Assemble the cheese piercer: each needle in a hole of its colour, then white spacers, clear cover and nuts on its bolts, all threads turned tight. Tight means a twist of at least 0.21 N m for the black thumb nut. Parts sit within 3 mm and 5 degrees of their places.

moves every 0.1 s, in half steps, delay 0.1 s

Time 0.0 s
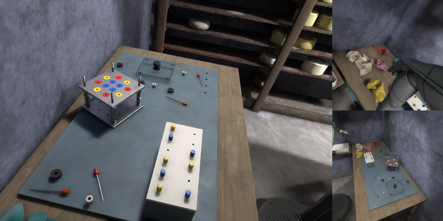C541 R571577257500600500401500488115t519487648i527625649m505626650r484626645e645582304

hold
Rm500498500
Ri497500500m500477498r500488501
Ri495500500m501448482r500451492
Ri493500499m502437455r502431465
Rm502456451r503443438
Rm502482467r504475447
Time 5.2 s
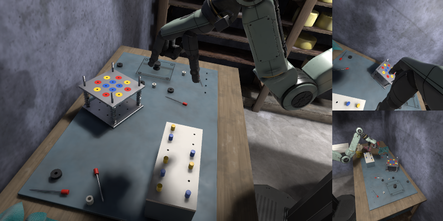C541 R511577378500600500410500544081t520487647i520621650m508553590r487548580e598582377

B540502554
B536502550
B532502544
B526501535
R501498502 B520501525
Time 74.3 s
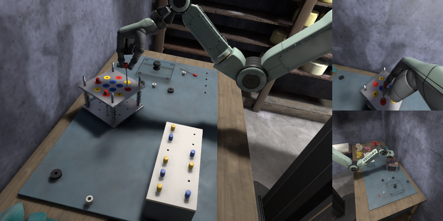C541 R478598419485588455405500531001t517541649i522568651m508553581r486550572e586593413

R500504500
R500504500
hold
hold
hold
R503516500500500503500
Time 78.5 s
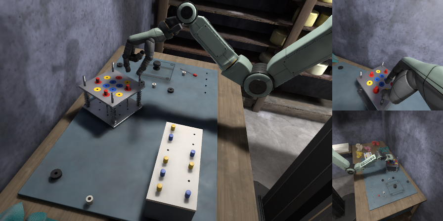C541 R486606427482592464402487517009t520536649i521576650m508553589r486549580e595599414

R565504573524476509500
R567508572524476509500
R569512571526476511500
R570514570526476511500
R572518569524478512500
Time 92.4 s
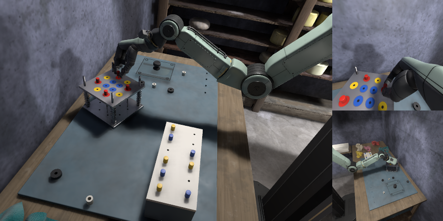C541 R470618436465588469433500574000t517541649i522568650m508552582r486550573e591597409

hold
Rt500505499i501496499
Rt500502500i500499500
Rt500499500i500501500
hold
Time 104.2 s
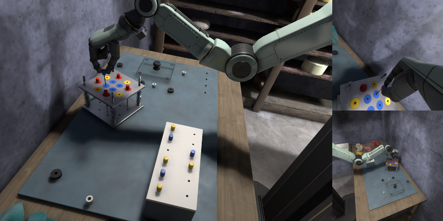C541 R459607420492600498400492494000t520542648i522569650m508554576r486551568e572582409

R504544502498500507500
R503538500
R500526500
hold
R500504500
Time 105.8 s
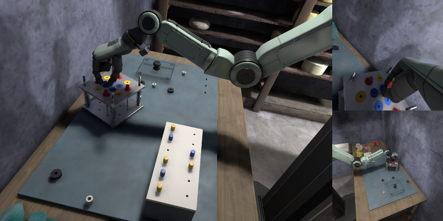C541 R459618420489599497401488494004t520539649i521572650m508554576r486551568e576587409

Rt500499500r500499503
Ri500501500m500500502r500499503
Rm500500502
hold
Rm500499501
R500496500
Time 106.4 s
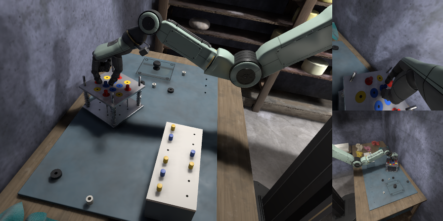C541 R459618420489599497401489494009t520537649i521576650m508553579r486550571e576587409

R500482500
R502464496m500500503r500499503
R510456483500496500500m500498504r500499506
R521456464502492499500m500498505r500499506
R533460440502492499500m500499504r500500505
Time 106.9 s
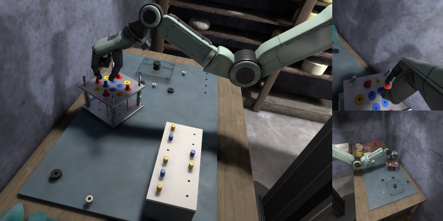C541 R460611419488599496401488493008t520537649i521576650m508552582r486549574e576586408

R543466420500490497500
R550476410500490497500m500500503
R552484406499490498500m499501502
R552488406499490498500m499501502
R552492406500490497500
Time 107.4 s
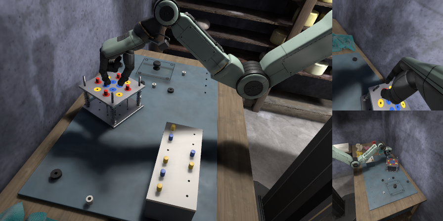C541 R472603398489599496402489485007t520537649i521576650m508551587r486549579e581592400

R552496406500490497500m500501502
R553498405500490497500
R553500405500490497500
R552500406499490498500
R552502406499492498500
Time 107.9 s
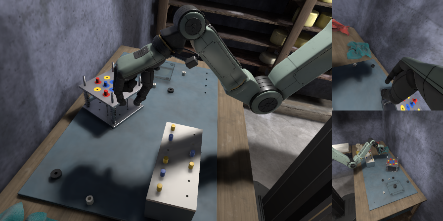C541 R487601372490599497404490476008t520537649i521576650m508552590r486549579e590599389

R553504408500492497500
R551508409500490497500
R550510407499488498500
R550514410499490498500
R547516417500490497500
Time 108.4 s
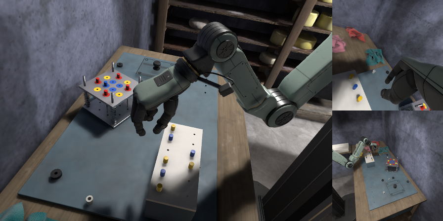C541 R502603346492600496406491467008t520537649i521576650m508552590r486549579e599603380

R534520439502490499500
R521520462500492500500
R510514483
hold
hold
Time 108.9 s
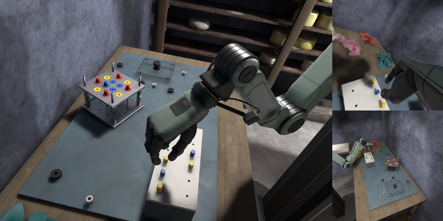C541 R511608331493600497409492460008t520537649i521576650m508552590r486549579e604605376

hold
hold
R500520500t500498500i500502500
R500540500
R501546502
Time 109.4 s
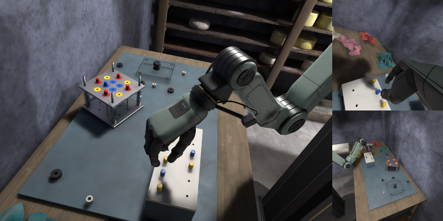C541 R511611331493600496408492461009t520536649i521576650m508552590r486549579e605605376

R501542502
R500534500
R500524500
R502514499
R500504500
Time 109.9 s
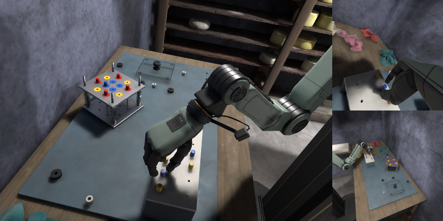C541 R511620331493600496408492460011t520535649i521577650m508552590r486549579e610607378

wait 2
Rt500502500i500498500
Rt500505500i500495500
Rt500505500i500495500
Rt499505500i500495500
Rt500504500i501495500
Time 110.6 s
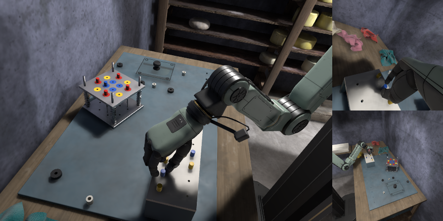C541 R511620331493600496408492461005t520539649i521573650m508552590r486549579e610607378

Rt500504500i501495500
Rt500501500i500498500
Rt500504498i500495498m500500499
Rt501508497i501492497m500500496r500500497
Rt501511497i502490497
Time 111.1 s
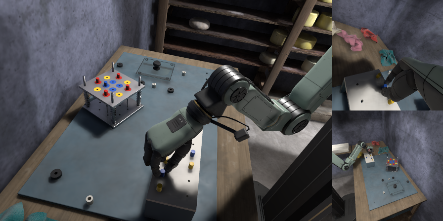C541 R511620331493600496408492461001t519541649i521569651m508552590r486549579e610607378

R500496500m500500496r500500496
R500478500m500500496r500500497
R500456500m500500496r500500497
R500438500m500500496r500501497
R500430500
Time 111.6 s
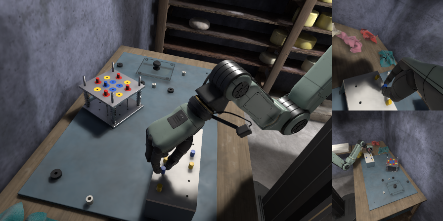C541 R511615331492600496409492461000t519542649i522569650m508553583r486549574e608607377

R498434504m500500496r500501497
R494444512
R482452536499506498500m500500497r500501497
R469458558499510498500m500501498r500501497
R459470578500510500500
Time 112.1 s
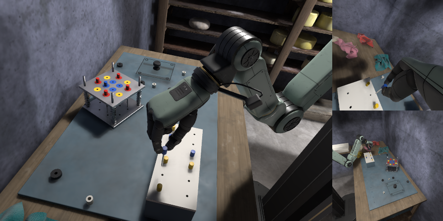C541 R509599335493600496408492462000t519542649i522569650m508553578r486550570e599602375

R453480590502510499500
R451486594502510499500
R453492593500510500500
R451498592500510500500
R451500592500510500500
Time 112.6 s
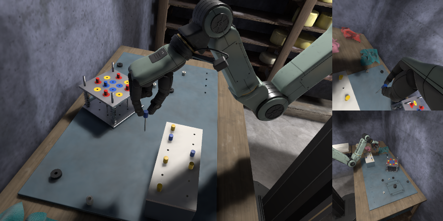C541 R496593359493600496404492471000t519542649i522569650m508554576r486551567e589598384

R453502593501510502500
R453504593501510502500
R451506594501510502500
R453510593500510500500
R451512592500510500500
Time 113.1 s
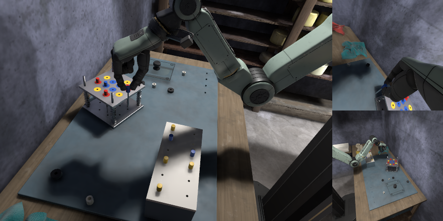C541 R482594385493600497402493480000t519542649i522569650m508554576r486551567e582593395

R453514590501510502500t502510497r500501500
R455518589501510502500
R457522582501512502500
R469524561501510502500
R480522537501508502500
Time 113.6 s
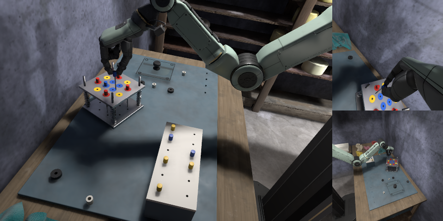C541 R469599410494600497401493490000t520543649i522569650m508554576r486552567e575586405

R491514514
R497504502
hold
hold
R501504502
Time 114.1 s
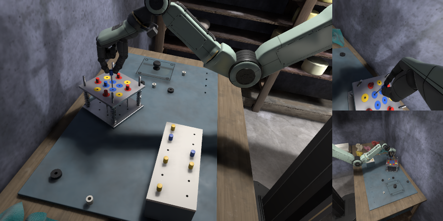C541 R466602415493600498400493493000t520543649i522569650m508554576r486552567e575586407

R501506502
R501508502
R500508500
R500508500
R500506500
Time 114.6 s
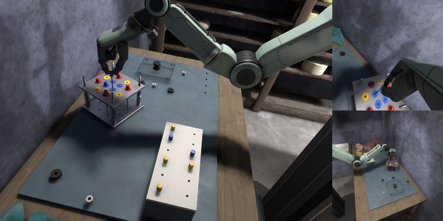C541 R466604416493600498400493493000t520543649i522569650m508554576r486552567e575586407

R500506500
R500506500
hold
hold
hold
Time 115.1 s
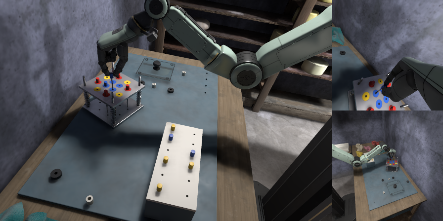C541 R466605416493600498400493493000t520543649i522569650m508554576r486552567e576587407

R500518500
R500538500
R502548499
R500544500
R500536500
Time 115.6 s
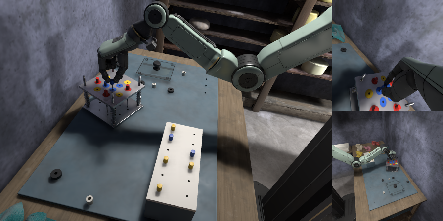C541 R466613416493600498400493493000t520543649i522569650m508554576r486552567e578589406

R500524500
R500512500
hold
Rt503509497i501490496
hold
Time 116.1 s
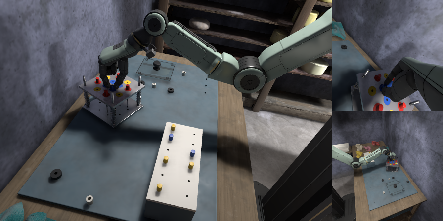C541 R466618416493600498400493493000t520543649i522569650m508554576r486552567e580590406

Rt502507498i501493498
Rt500503500i501498500
Rt499500500i500501501
Ri500501500
Rt499500500i500501500
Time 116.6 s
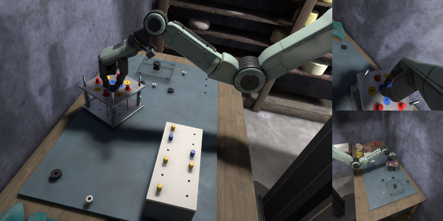C541 R466618416493600498400493493002t520541649i522570651m508554576r486552567e580590406

Rt500499500i500501500
Rt500497500i500503500
Rt500495499i499506499m500500502r500498503
Rm500497505r500497507
Rt500499500i499503500m500499508r500497508
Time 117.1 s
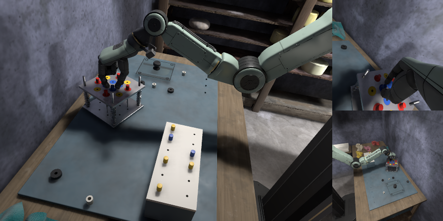C541 R466618416493600498400493493008t520537648i522574650m508553578r486551569e580590406

Rm500500505r500499507
Rm500500503r500500505
Rm500500503
Rr500500502
R500496500m500500503
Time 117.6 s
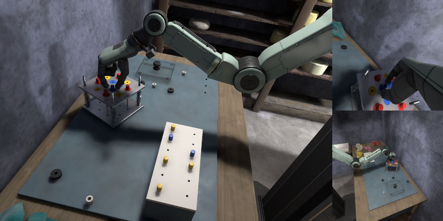C541 R466618416493600498400493493008t520537649i521576650m508552585r486549579e580590406

R500484500m500500503
R502472499
R510470490500496500500m500501502
R522474476500492500500
R540478457500488500500
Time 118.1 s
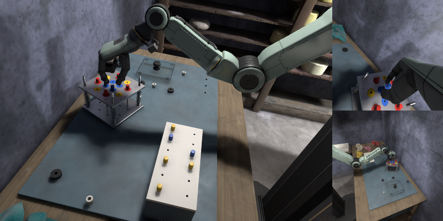C541 R468612414493600498401493491008t520537649i521576650m508552589r486549580e579590406

R555478441500486500500
R567482432500484500500
R569486428502484499500
R569488428500484497500
R569490428499486498500
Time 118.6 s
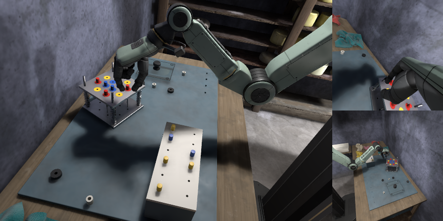C541 R484607397492600498403492478008t520537649i521576650m508553590r486549580e588597400

R570492427499486498500
R570494427499486498500
R570494427499486498500
R569496425499486498500
R569498425498486497500
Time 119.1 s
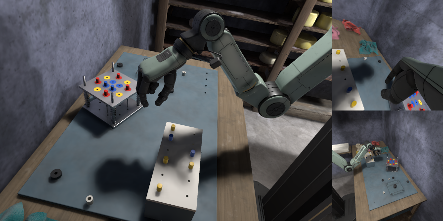C541 R504605377492600497406491466008t520537649i521576650m508553590r486549580e600604393

R570498427498486497500
R569500428499484498500
R569504428499484498500
R567506429499484498500
R561510434499484498500
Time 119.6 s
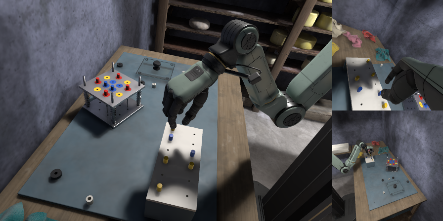C541 R523605358493600496412491453008t520537649i521576650m508553590r486549580e612609388

R544514452499486498500
R528518471499488498500
R513512488
hold
R498500501500500500500
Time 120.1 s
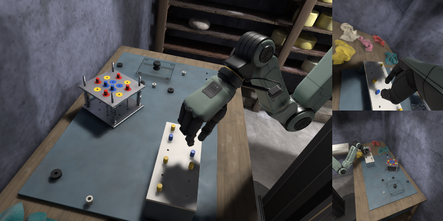C541 R532608348494600495417492445008t520537649i521576650m508553590r486549580e620611386

hold
R499502498t500498500i500501500
R500520500
R500538500
R500544500
R500542500
